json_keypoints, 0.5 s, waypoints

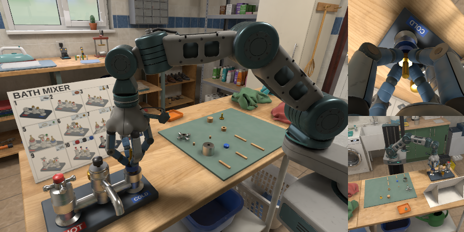R 385 505 131, 0 0 -100, -12 99 0, 17, tips 0 -18 157, 18 0 157, 0 18 157, -19 0 157. Base. Camera -105 592 478, 84 -36 -41, -39 -92 2
{"arm": {"points": [385.4, 505.7, 250.5, 387.0, 486.9, 130.6, 382.7, 523.9, 130.5], "thumb": [0.0, -18.5, 156.5], "index": [17.6, 0.0, 156.7], "middle": [0.0, 17.7, 156.5], "ring": [-18.5, 0.0, 157.1]}, "base": [0.0, 0.0, 0.000]}

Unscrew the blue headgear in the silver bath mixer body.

{"arm": {"points": [385.5, 505.3, 251.1, 387.9, 493.7, 131.1, 381.9, 516.3, 131.1], "thumb": [0.0, 3.5, 144.0], "index": [-13.6, 0.0, 135.4], "middle": [0.0, -14.2, 134.8], "ring": [16.2, 0.0, 134.3]}}
